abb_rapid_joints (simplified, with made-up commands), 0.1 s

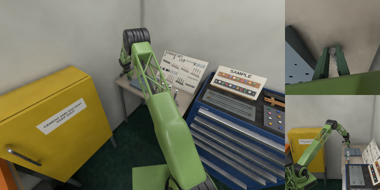R joints -16 58 77 -15 40 68, 1029 230 1, 15 -13 -98, 66 75 0, 17. Torso joints 616. Base. Head -5 44. Camera 22 187 741, 72 -6 -69, -9 -100 0
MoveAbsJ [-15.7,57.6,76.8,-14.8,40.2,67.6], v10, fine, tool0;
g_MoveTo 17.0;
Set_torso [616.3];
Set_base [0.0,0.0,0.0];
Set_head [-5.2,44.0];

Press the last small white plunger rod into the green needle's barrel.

MoveAbsJ [-15.7,57.3,76.8,-14.8,40.4,67.5], v20, fine, tool0;
g_MoveTo 0.0;
Set_base [-0.1,0.1,0.0];
